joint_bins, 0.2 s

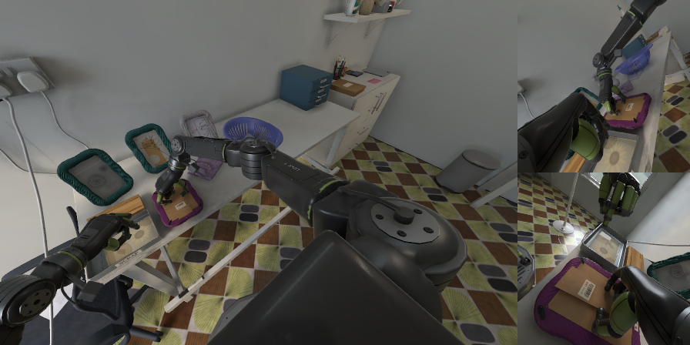R joints 72 10 -81 37 113 -69 -74, 575 -40 16, -8 1 -100, -2 100 1, 20, tips 17 22 107, 17 69 108, 6 45 62, -10 43 56, -22 42 51. L joints 29 47 -42 114 57 -33 -4, 489 91 95, 33 -38 -86, -57 65 -50, 0, tips 21 -44 81, 17 -47 124, 6 -44 74, -10 -40 67, -22 -39 60. Torso joints 398. Base. Camera 85 -49 577, 53 -43 -73, -63 -78 0

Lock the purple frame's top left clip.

129 128 128 128 128 127 129 69 127 124 129 128 133 128 128 128 128 128 128 128 128 128 128 128 128 128 128 128 128 128 0 128 128 128 128 128 128 128 128 128 128 128 128 128 128 128 128 128 128 128
